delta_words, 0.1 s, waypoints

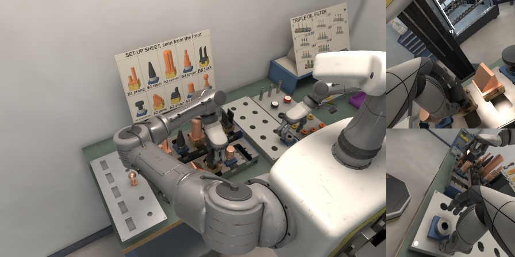R 431 900 854, 0 100 0, -94 0 -34, 67, tips 12 9 134, 26 92 136, 7 92 136, -11 43 71. L 78 861 692, 0 100 1, -50 -1 87, 32, tips 14 -26 134, 26 -74 135, 7 -74 136, -12 -47 60. Base. Camera 975, 0 71 70, 100 0 0

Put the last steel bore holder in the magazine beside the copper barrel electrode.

R down 10 close 10t501506501i500495499m500495500r500501499 L right 2 down 2 near 2 close 14t501470490i497516495m500516493r500500500 B500499499
